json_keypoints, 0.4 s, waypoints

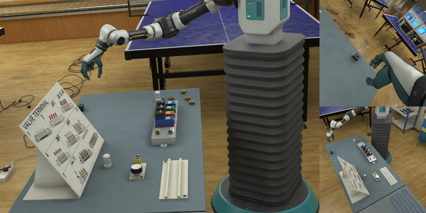R 442 -691 141, 1 0 -100, 77 -64 1, 38, tips 15 20 124, 24 73 126, 6 73 126, -10 40 66, -22 39 59. Base. Camera 2022 828 795, -76 -54 -36, -56 83 -9
{"arm": {"points": [440.9, -690.5, 260.7, 420.0, -672.3, 140.4, 464.4, -708.9, 141.0], "thumb": [15.3, 20.4, 124.4], "index": [24.1, 73.0, 125.6], "middle": [6.4, 73.0, 125.7], "ring": [-9.6, 39.9, 65.8], "little": [-21.6, 39.5, 59.0]}, "base": [0.0, 0.0, 0.000]}

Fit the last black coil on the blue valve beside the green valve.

{"arm": {"points": [442.3, -689.2, 261.0, 421.2, -671.0, 140.8, 465.9, -707.8, 141.3], "thumb": [15.3, 19.7, 124.4], "index": [24.0, 73.4, 125.6], "middle": [6.4, 72.9, 125.7], "ring": [-9.7, 39.8, 65.8], "little": [-21.4, 39.5, 58.8]}, "base": [46.4, 17.0, -0.043]}
